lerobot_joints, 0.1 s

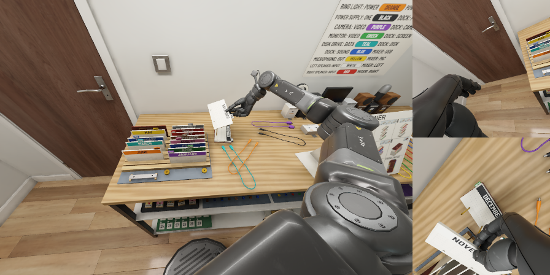R joints 71 71 -66 71 -70 73 -80, 530 -437 177, 36 86 -36, 7 -41 -91, 0, tips 15 41 124, 24 55 125, 7 55 125, -10 42 56, -22 42 51. L joints 32 119 20 117 121 -86 33, 271 340 477, 0 0 -100, -100 0 0, 96, tips 15 12 123, 21 -106 124, 4 -106 125, -13 -107 122, -28 -104 102. Torso joints 307. Base. Head -30 44. Camera 76 -42 580, 61 -36 -71, -50 -87 1
{"right_j1.pos": 71.4, "right_j2.pos": 71.3, "right_j3.pos": -66.2, "right_j4.pos": 71.2, "right_j5.pos": -69.9, "right_j6.pos": 73.1, "right_j7.pos": -80.5, "right_grip.pos": 0, "right_thumb_x.pos": 15.1, "right_thumb_y.pos": 40.7, "right_thumb_z.pos": 124.4, "right_index_x.pos": 23.7, "right_index_y.pos": 54.6, "right_index_z.pos": 125.4, "right_middle_x.pos": 6.7, "right_middle_y.pos": 54.5, "right_middle_z.pos": 125.2, "right_ring_x.pos": -10.4, "right_ring_y.pos": 42.1, "right_ring_z.pos": 56.2, "right_little_x.pos": -21.9, "right_little_y.pos": 41.7, "right_little_z.pos": 51.0, "left_j1.pos": 31.8, "left_j2.pos": 119.4, "left_j3.pos": 19.6, "left_j4.pos": 116.9, "left_j5.pos": 121.0, "left_j6.pos": -86.4, "left_j7.pos": 32.7, "left_grip.pos": 100, "left_thumb_x.pos": 15.0, "left_thumb_y.pos": 12.0, "left_thumb_z.pos": 123.1, "left_index_x.pos": 21.1, "left_index_y.pos": -105.7, "left_index_z.pos": 124.2, "left_middle_x.pos": 4.0, "left_middle_y.pos": -106.2, "left_middle_z.pos": 125.3, "left_ring_x.pos": -12.6, "left_ring_y.pos": -106.9, "left_ring_z.pos": 121.5, "left_little_x.pos": -28.2, "left_little_y.pos": -104.4, "left_little_z.pos": 102.2, "t1.pos": 306.8, "forward.pos": 0.0, "left.pos": 0.0, "turn_left.pos": 0.0, "pan.pos": -29.7, "tilt.pos": 43.9}

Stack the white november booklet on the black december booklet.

{"right_j1.pos": 64.2, "right_j2.pos": 72.1, "right_j3.pos": -65.0, "right_j4.pos": 61.7, "right_j5.pos": -58.8, "right_j6.pos": 72.2, "right_j7.pos": -86.2, "right_grip.pos": 0, "right_thumb_x.pos": 16.9, "right_thumb_y.pos": 58.1, "right_thumb_z.pos": 118.1, "right_index_x.pos": 21.4, "right_index_y.pos": 45.9, "right_index_z.pos": 121.6, "right_middle_x.pos": 5.8, "right_middle_y.pos": 46.0, "right_middle_z.pos": 121.2, "right_ring_x.pos": -10.5, "right_ring_y.pos": 42.3, "right_ring_z.pos": 55.8, "right_little_x.pos": -21.6, "right_little_y.pos": 41.8, "right_little_z.pos": 51.1, "left_j1.pos": 31.7, "left_j2.pos": 119.4, "left_j3.pos": 19.6, "left_j4.pos": 116.9, "left_j5.pos": 121.0, "left_j6.pos": -86.4, "left_j7.pos": 32.7, "left_grip.pos": 100, "left_thumb_x.pos": 15.0, "left_thumb_y.pos": 12.0, "left_thumb_z.pos": 123.1, "left_index_x.pos": 21.1, "left_index_y.pos": -105.6, "left_index_z.pos": 124.2, "left_middle_x.pos": 4.0, "left_middle_y.pos": -106.2, "left_middle_z.pos": 125.3, "left_ring_x.pos": -12.6, "left_ring_y.pos": -106.9, "left_ring_z.pos": 121.5, "left_little_x.pos": -28.2, "left_little_y.pos": -104.4, "left_little_z.pos": 102.2, "t1.pos": 306.8, "forward.pos": -0.1, "left.pos": -0.2, "turn_left.pos": 0.0, "pan.pos": -29.8, "tilt.pos": 43.9}
